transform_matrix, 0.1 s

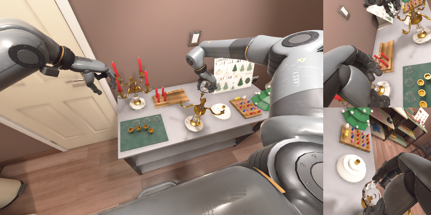R 556 -426 244, -3 0 -100, -50 -87 1, 50, tips 17 12 124, 26 77 125, 6 80 124, -13 42 57. L 509 102 410, 2 -1 -100, -48 88 -1, 39, tips 17 -19 124, 26 -75 125, 6 -75 125, -13 -40 67. Base. Head -16 50. Camera 124 -21 689, 62 -18 -77, -27 -96 0
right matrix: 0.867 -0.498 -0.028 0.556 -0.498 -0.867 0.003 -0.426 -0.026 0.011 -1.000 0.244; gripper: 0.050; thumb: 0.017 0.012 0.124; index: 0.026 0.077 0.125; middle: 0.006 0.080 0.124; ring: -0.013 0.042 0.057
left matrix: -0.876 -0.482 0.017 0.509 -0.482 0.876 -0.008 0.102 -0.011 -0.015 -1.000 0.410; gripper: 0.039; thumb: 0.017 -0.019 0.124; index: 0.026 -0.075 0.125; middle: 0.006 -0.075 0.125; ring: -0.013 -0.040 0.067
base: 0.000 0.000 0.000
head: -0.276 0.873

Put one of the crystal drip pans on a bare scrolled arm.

right matrix: 0.867 -0.497 -0.028 0.557 -0.498 -0.867 0.003 -0.427 -0.026 0.011 -1.000 0.241; gripper: 0.035; thumb: 0.018 0.029 0.121; index: 0.025 0.069 0.124; middle: 0.006 0.072 0.123; ring: -0.013 0.041 0.057
left ring: -0.013 -0.041 0.067
head: -0.278 0.873
